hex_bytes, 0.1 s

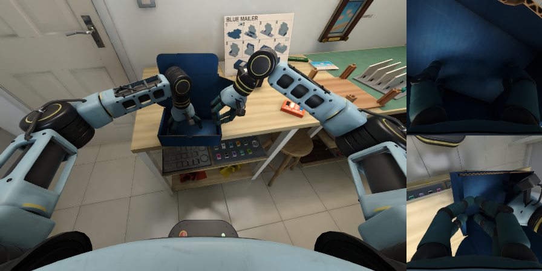R 51 362 356, -46 89 -1, -89 -46 -2, 0, tips 19 -6 132, 19 7 132, -19 6 131, -19 -21 131. L -77 449 379, 0 100 0, -89 0 -45, 112, tips 19 64 131, 19 -64 131, -19 -64 131, -19 64 131. Base. Head 0 53. Camera 1264, 0 80 60, 100 0 0

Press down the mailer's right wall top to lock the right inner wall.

7FC80280A7067F07F3FFF80080080080080080080080080080080080080080080080080080021E800800800800800800800800800800800800800800800800800
